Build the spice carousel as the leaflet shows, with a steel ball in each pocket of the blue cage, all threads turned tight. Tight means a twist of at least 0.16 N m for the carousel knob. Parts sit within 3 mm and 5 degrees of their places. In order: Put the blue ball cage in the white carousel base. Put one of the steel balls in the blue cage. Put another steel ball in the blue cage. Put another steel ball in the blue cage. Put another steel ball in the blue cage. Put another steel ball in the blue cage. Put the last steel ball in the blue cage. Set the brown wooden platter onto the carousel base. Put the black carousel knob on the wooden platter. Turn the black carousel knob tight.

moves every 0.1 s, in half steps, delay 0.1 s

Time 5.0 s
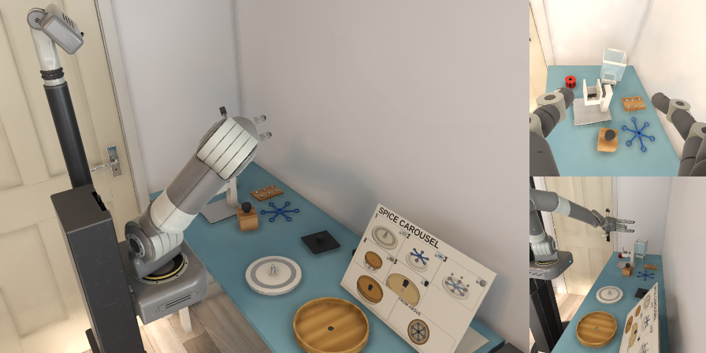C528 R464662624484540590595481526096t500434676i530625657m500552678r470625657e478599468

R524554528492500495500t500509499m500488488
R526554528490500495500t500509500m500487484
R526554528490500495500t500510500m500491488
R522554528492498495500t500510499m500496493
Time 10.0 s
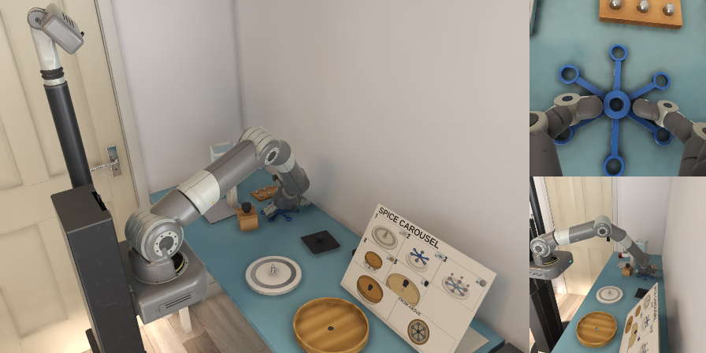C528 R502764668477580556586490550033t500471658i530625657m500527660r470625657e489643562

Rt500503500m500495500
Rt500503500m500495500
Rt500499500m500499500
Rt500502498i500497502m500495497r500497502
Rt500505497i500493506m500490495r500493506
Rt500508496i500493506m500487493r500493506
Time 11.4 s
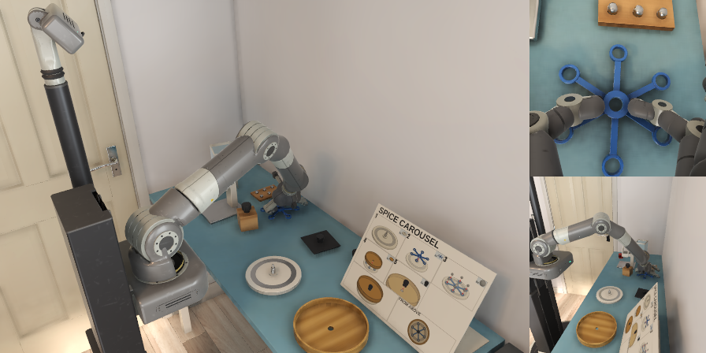C528 R503759666480580556588490546026t500473658i530606671m500522660r470608669e488636560

R523458434500534502500t500509496i500493503m500487494r500492505
R519472432500536500500i500496502m500486493r500493503
R517476431500534500500
R515480431500534500500i500497501r500497501
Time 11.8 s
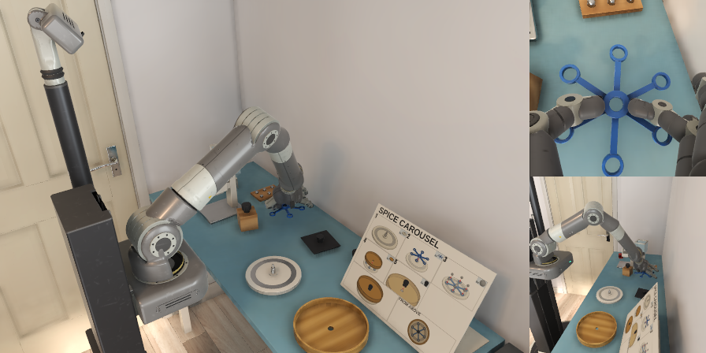C528 R508749652494580560597490522026t500473659i530597675m500522660r470599675e490622547

R513486433498536500500r500497501
R509490435498536500500
R505490435500534500500
R505490433500534500500
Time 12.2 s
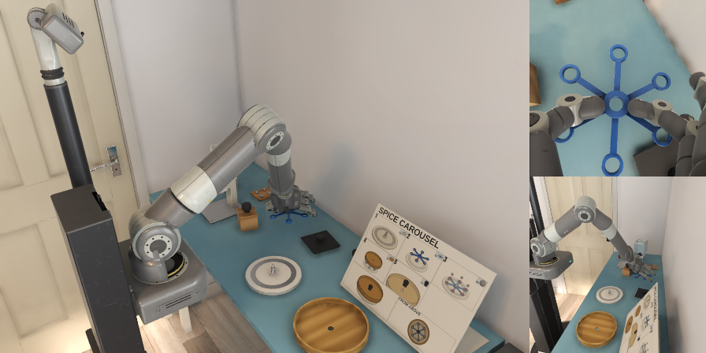C528 R511745637511580559599490495026t500473659i530594676m500522660r470595676e494616531

R503492434500536500500
R499494436500536500500e514502447
R497496436500534500500e509500457
R495498434500534500500
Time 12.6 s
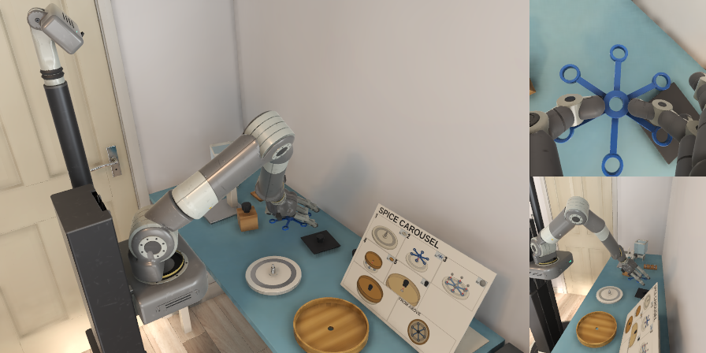C528 R512743622527580554594490468026t500473659i530594676m500522660r470594676e499616517

R491498436500536500500
R489500439500536500500
R489502437498536500500
R485502437498536500500
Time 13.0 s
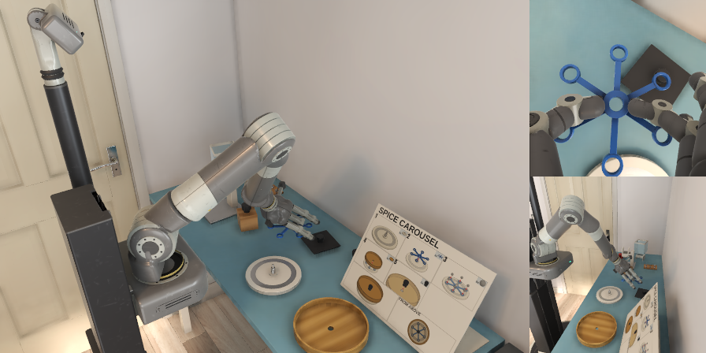C528 R511743608540579546582491444026t500473659i530594676m500522660r470594676e498614512

R481502437498536500500e491488509
R479502439498536500500
R479504437500536500500
R475506438500536498500
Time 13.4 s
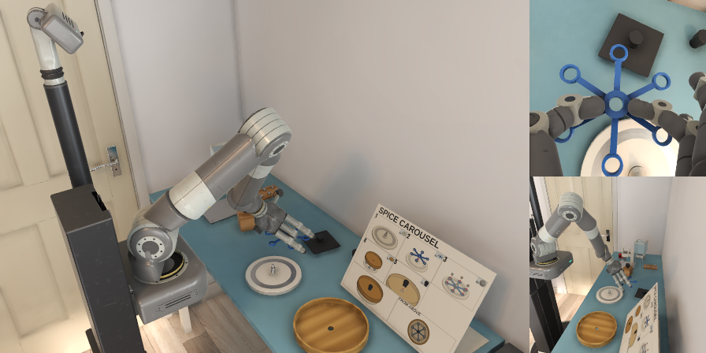C528 R508743593551580533564491424026t500473659i530594676m500522660r470594676e496611513

R471508438498536498500
R472508440498536500500e486496531
R470510440498536500500e488498533
R468512442498534500500e489500539
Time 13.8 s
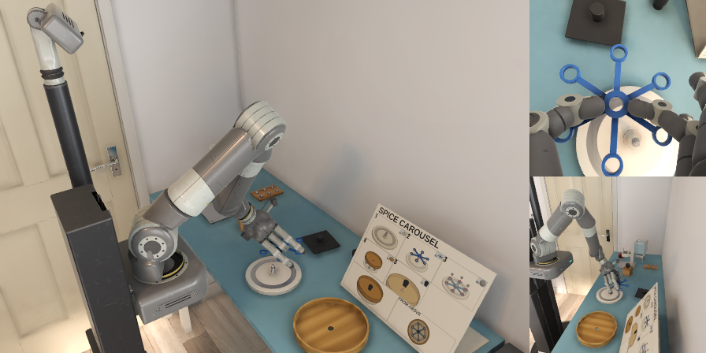C528 R502744579558579518541491409026t500473659i530594676m500522660r470594676e493609518

R470514450498532500500e491502539
R477514466498524500500e494508533
R486514479498514500500
R493508490
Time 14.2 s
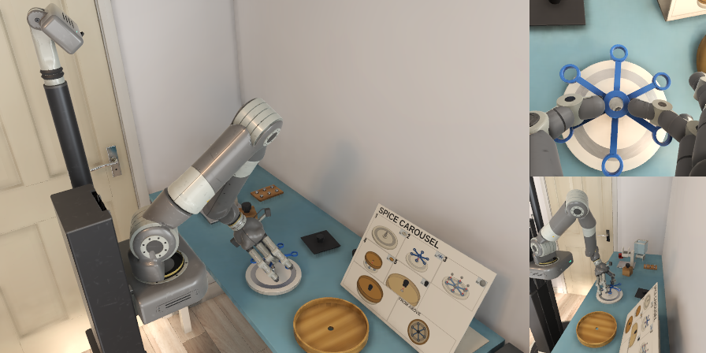C528 R496747568561579505520491403026t500473659i530594676m500522660r470594676e491609525

Rt500507497m500490495
Rt500504498m500493497
hold
R500502500
R500506498502502502500
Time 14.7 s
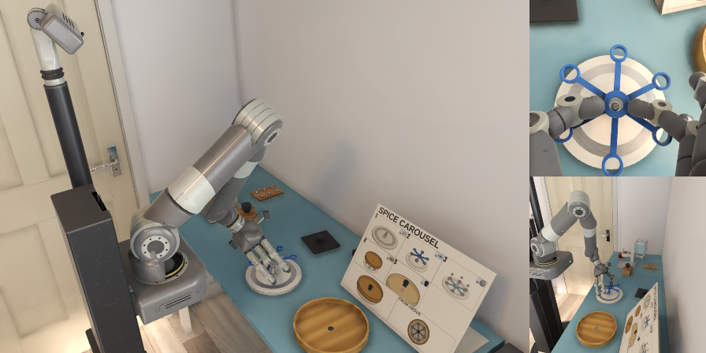C528 R495748567561579503518490402026t500473659i530594676m500522660r470594676e491610527

R500510496504502502500
R500516496504500502500
R498524496
R498528498
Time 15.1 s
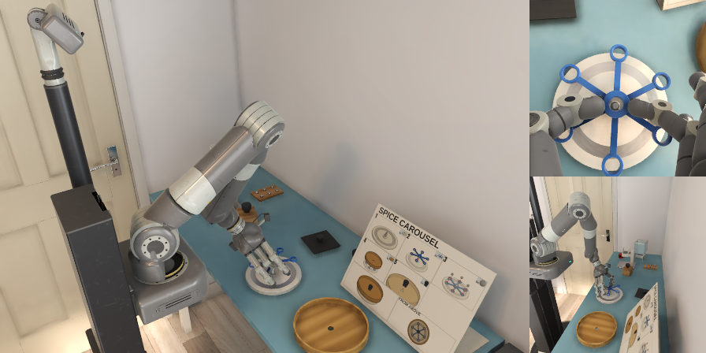C528 R495750566560580504517492402026t500473658i530594676m500522660r470594676e493612526

R500530500
R500528500e519534513
R500524498
R500516500
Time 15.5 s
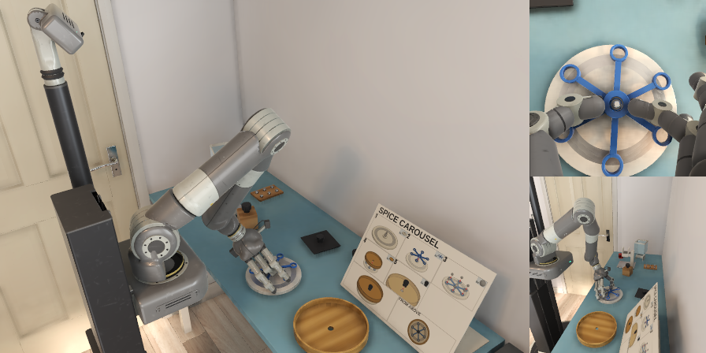C528 R495757566560580504518492402026t500473658i530594676m500522660r470594676e497619530

R500512500t500505497m500492496
Rt500506497m500491496r500498501
R500502502t500507497m500490495
Rm500488494
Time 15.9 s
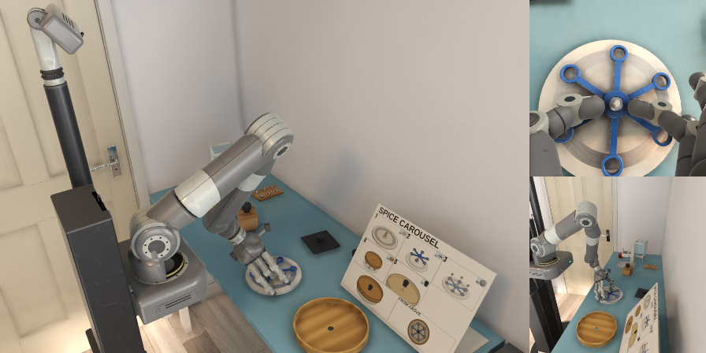C528 R495759566560580504518492402026t500473658i530594676m500522660r470598674e498621531

Rt500508496m500487494
Rt500507497m500490495r500497502
R500502500t500502499m500496499r500499501
R500504500t500499500m500501500r500499500
Rt500498500m500502500r500499500
